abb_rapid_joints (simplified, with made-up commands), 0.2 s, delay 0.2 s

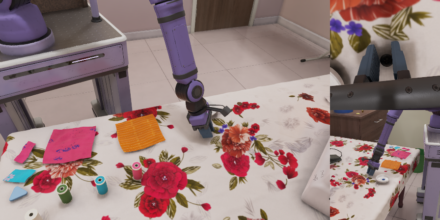R joints -49 72 -11 89 133 10 55, 763 403 19, 32 29 -90, 67 -75 0, 22. Camera 1219 -46 639, -67 39 -64, 50 87 0
MoveAbsJ [-49.2,72.0,-10.5,89.5,132.9,10.1,54.7], v10, fine, tool0;
g_MoveTo 22.4;

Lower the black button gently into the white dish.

MoveAbsJ [-48.9,71.1,-10.2,90.1,132.5,10.0,54.8], v50, fine, tool0;
g_MoveTo 19.2;
